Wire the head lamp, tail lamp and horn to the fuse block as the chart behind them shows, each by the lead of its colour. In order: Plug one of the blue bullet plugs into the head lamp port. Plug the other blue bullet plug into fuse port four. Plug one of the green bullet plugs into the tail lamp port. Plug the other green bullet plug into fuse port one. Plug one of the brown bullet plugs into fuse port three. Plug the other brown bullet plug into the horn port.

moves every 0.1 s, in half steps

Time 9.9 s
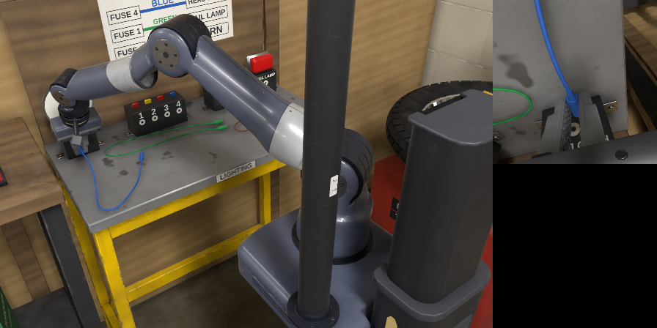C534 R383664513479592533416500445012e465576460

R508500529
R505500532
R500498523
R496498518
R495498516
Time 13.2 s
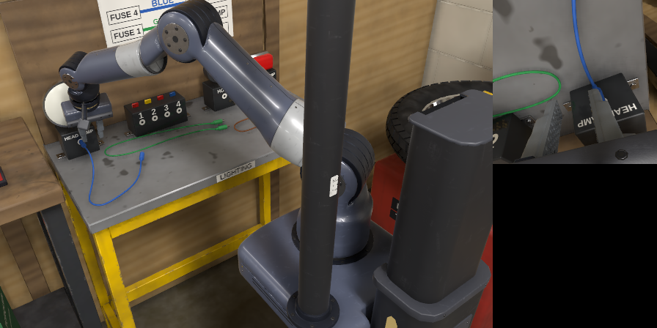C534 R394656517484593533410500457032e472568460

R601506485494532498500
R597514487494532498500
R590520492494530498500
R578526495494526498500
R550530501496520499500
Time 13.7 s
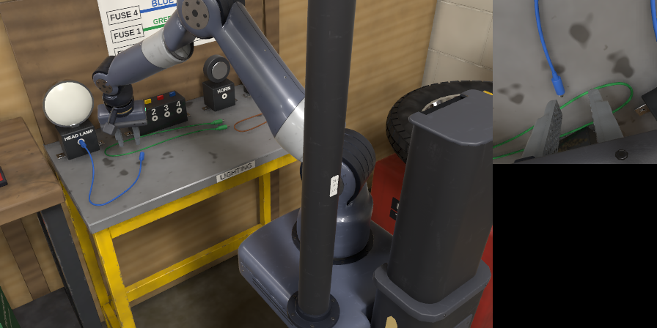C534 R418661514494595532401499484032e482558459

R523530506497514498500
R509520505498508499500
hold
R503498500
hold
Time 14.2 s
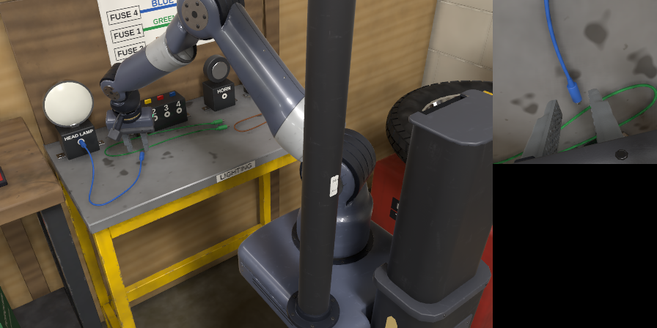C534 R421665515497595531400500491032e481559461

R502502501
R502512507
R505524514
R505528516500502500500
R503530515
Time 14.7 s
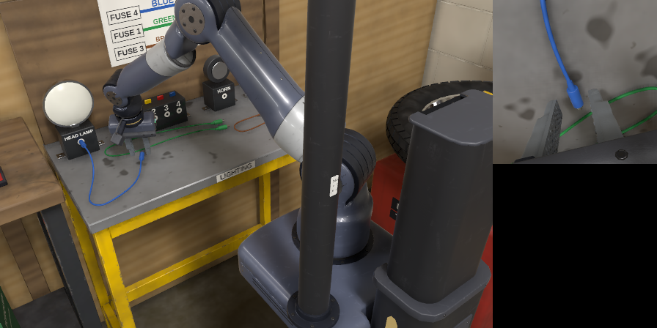C534 R421670518497595531400500491032e479562463

R503524510
R502518507
hold
hold
hold
hold
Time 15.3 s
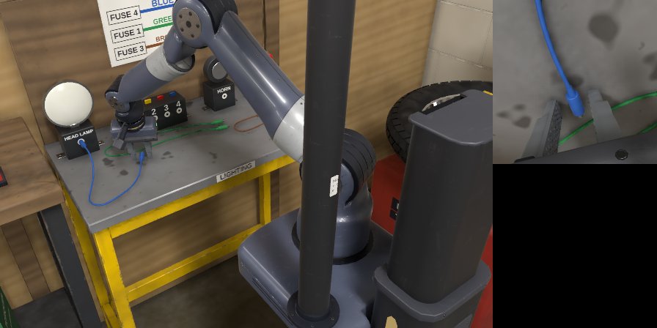C534 R421674519497595531400500491032e478565465

R501498498500500500468
hold
hold
hold
hold
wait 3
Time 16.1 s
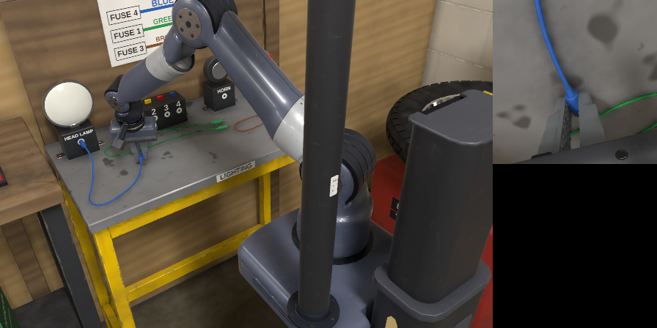C534 R421674519497595531400500491011e478565465

R504476501500496500500
R508454506500492500500
R523444526500484500500
R543450549500478500500
R560468570500472500500
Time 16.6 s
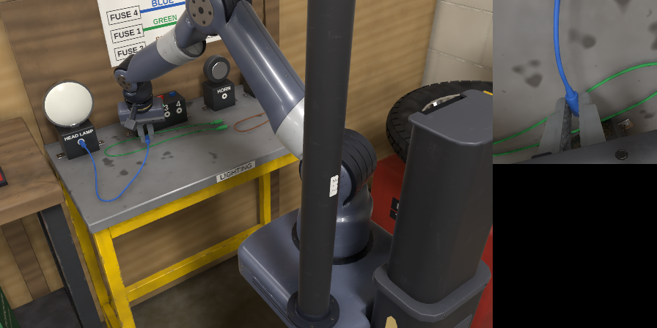C534 R427663526493595530402500478011e484559465

R567486577500470500500
R570496583502470501500
R567498583502472501500
R560502580500472500500
R549504571500476500500
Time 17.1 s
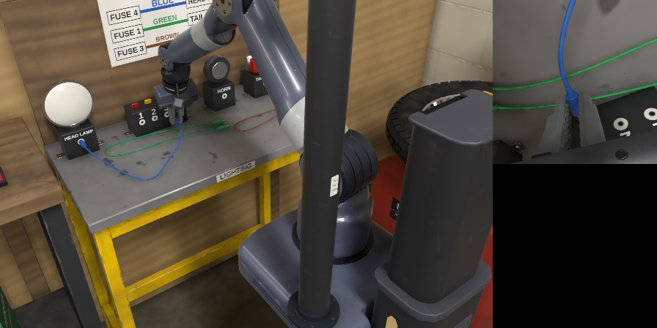C534 R444663548485595527412500453011e495559476

R530504556502482501500
R511504541502486501500
R503502522501492498500
hold
hold
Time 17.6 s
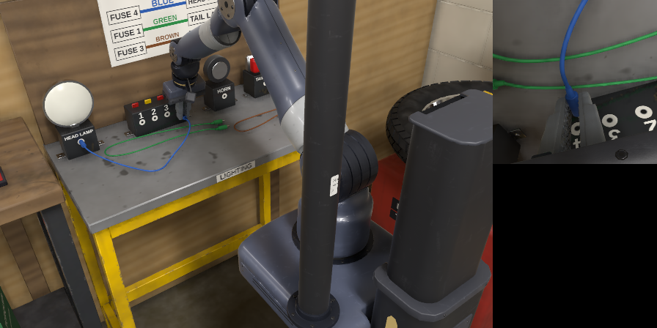C534 R446664556484595526416500446011e497563482

hold
R501500508
R502500520
R501500521
R498498519
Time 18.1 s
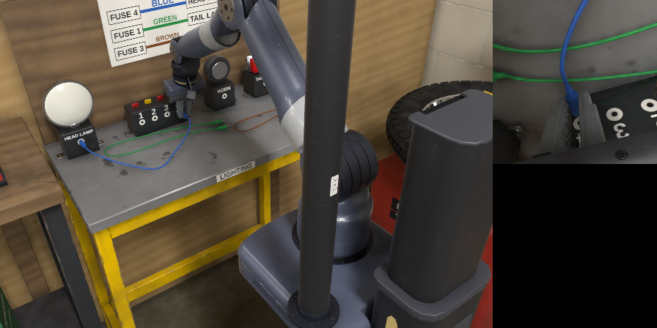C534 R446664559484595526416500446011e497564484

R495498516
R493498515
R492498514
R490498513
R488498516
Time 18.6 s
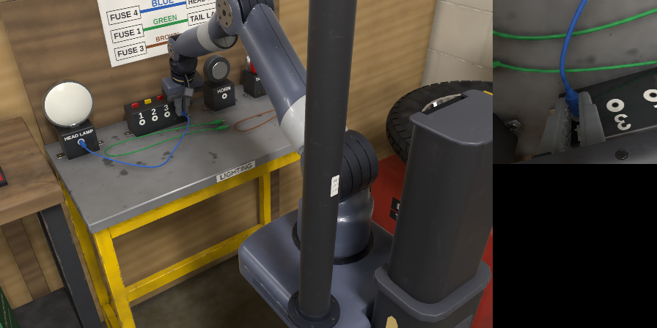C534 R445664562485596525416501446011e495568486

R486498517
R488498516
hold
hold
R495496506
R499496502
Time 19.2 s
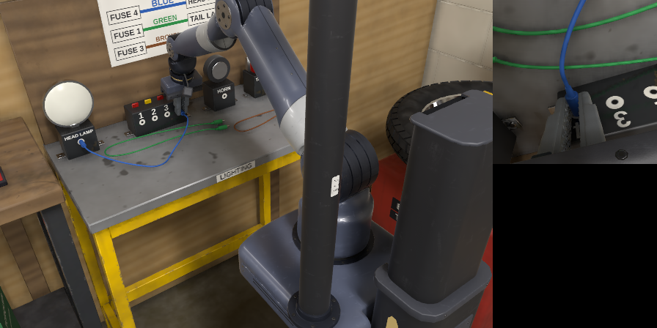C534 R444664563485596525416501446011e495569487

R500496497
R501496496
R502496494
hold
hold
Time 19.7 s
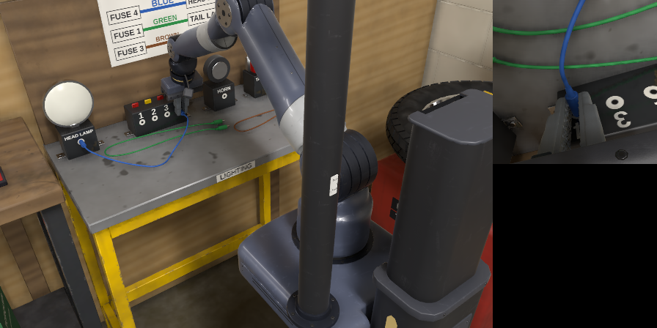C534 R444664563484595526416501446011e495568486

R501496496499498502521
hold
hold
hold
hold
hold
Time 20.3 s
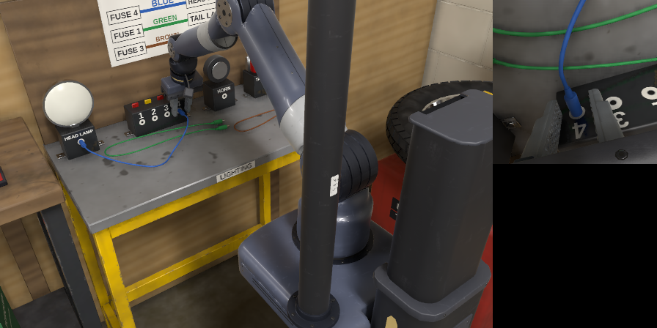C534 R444664563483595526416500445032e495568486

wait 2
R508478493500502500500
R511460489500504500500
R511460489502516501500
R512476491502528501500
R514484495502534501500
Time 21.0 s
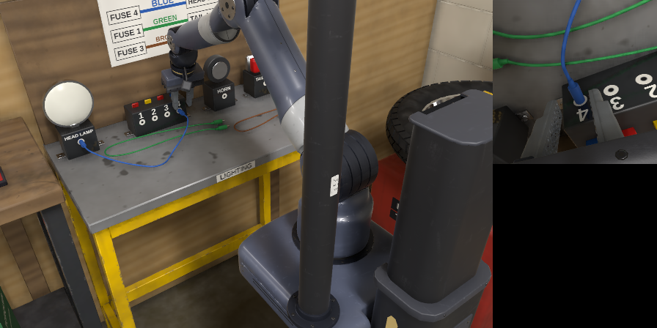C534 R446657561486595528411500455032e497563482

R518488496502536501500
R521490496503538500500
R521494496501538498500
R522498497500538500500
R524498498502538501500
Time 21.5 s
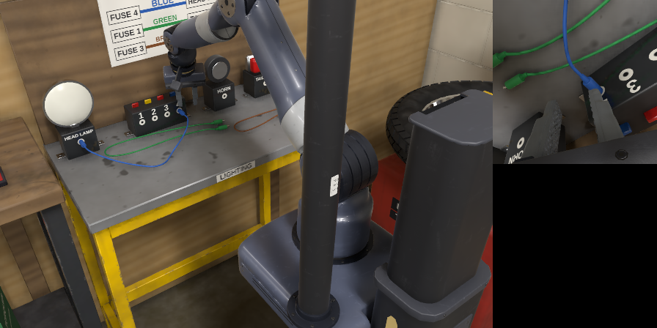C534 R451656560496594533401500489032e497561480

R523500500503538500500
R521502499501538498500
R523504500501538498500
R523504500503538500500
R523506500503538500500
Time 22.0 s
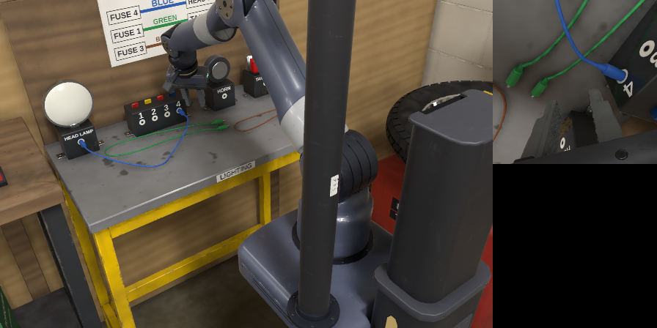C534 R457657561509594534403500525032e496562480

R521506499501536498500
R520506500501538498500
R520506500503538500500
R522508502503538500500
R522508502501538498500
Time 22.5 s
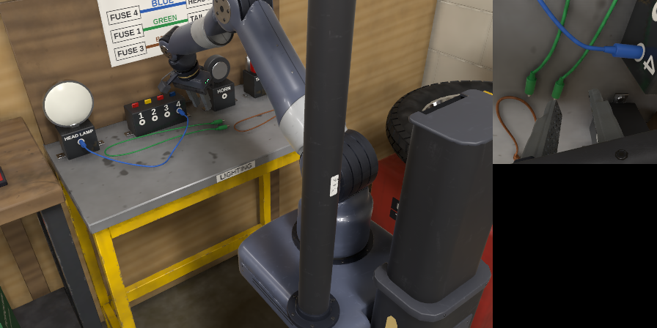C534 R462659561521593530418500557032e494565483

R520508500501538498500
R517512501501538498500
R517512501501538498500
R516514502501538498500
R513514503501534498500
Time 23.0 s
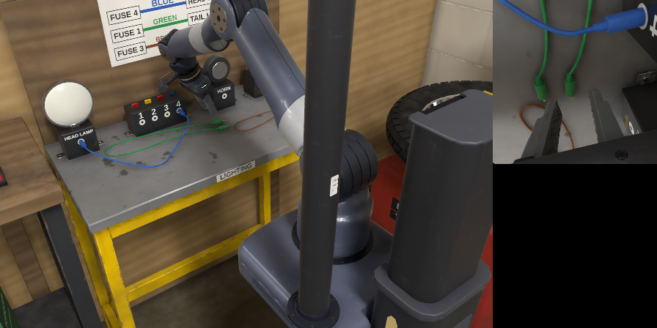C534 R466662562532592522443500582032e492571487

R510514500500530500500
R507510501500524500500
R507506501500516500500
R503504500500508500500
hold
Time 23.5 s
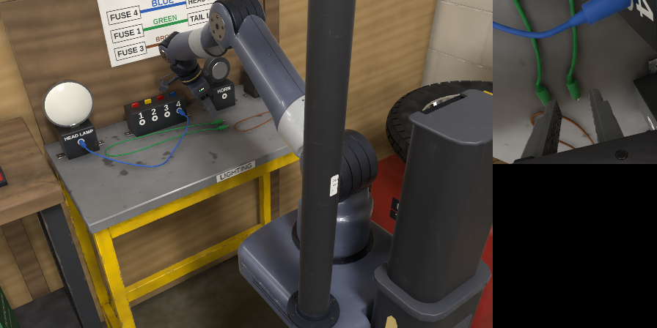C534 R468665562535592515460500592032e491575490

hold
hold
R509512502
R515526504
R516532505500502500500
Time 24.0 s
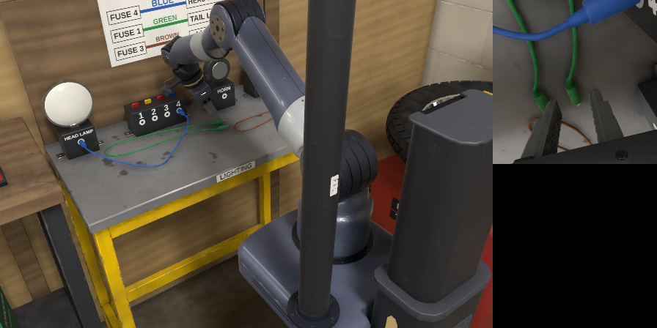C534 R470669563536592515460500592032e491577491

R513528503
R512524501
R509516502
R506508502
hold
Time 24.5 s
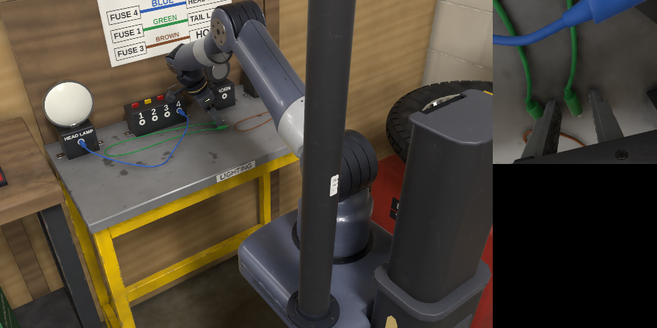C534 R472674564536592515461500592032e491579493

hold
hold
R501498498500500500468
hold
hold
hold
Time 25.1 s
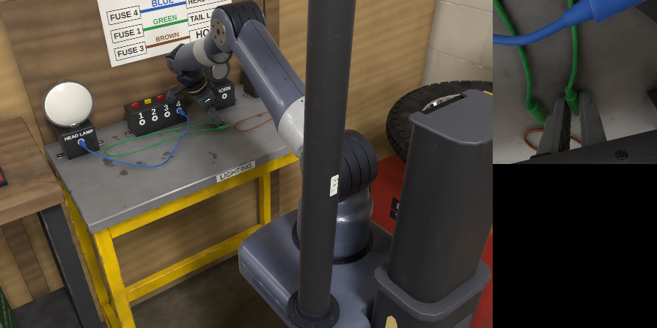C534 R472674564536592515461500592012e491579493

hold
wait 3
R501480498500496500500
R503464500500490500500
R506456499502480501500
R512458501500470500500
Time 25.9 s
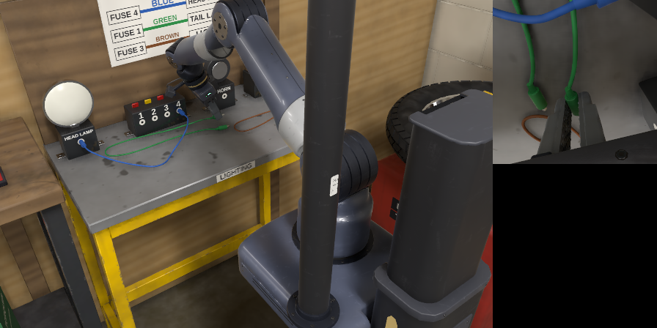C534 R472668564534592518453500589011e493574490

R522462507500466500500
R531470512500464500500
R540480514500462500500
R545490517500462500500
R545496520502464501500
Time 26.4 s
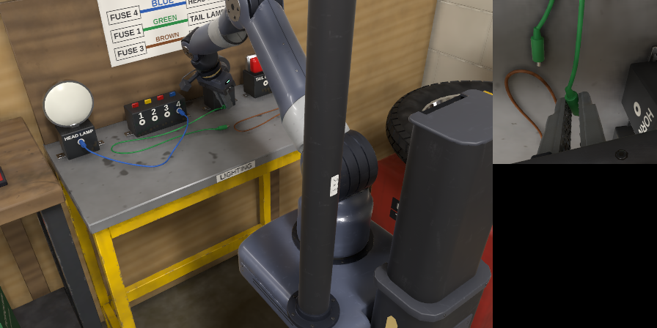C534 R480662567526592528426500568011e501565487

R544498522502464501500
R543498523500462500500
R542498525500464500500
R543498526502464501500
R542498525503462500500
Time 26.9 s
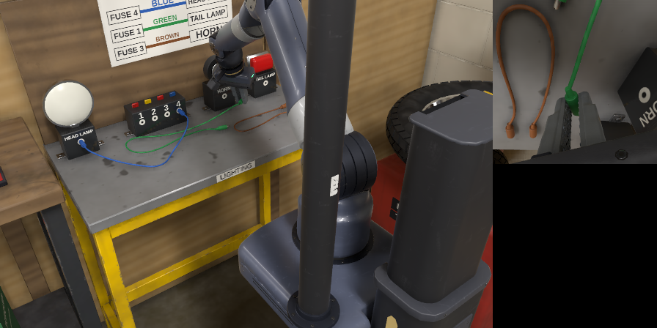C534 R492662574515592536408500539011e510561487

R540498526501462498500
R539496528500462500500
R539498528500464500500
R541498529502462501500
R539500531500462500500
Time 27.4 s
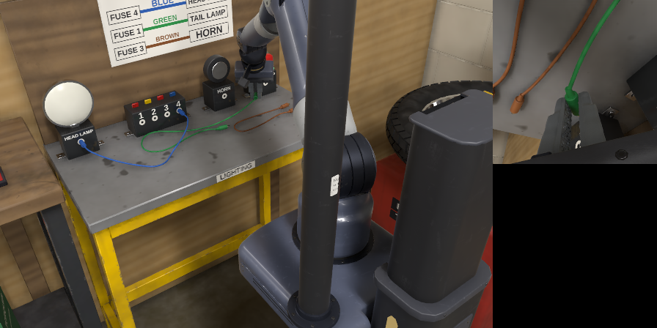C534 R502662581502592539400500504011e519561490

R537498531500462500500
R535500530500462500500
R535500533502462501500
R533502536503462500500
R530504536501462498500
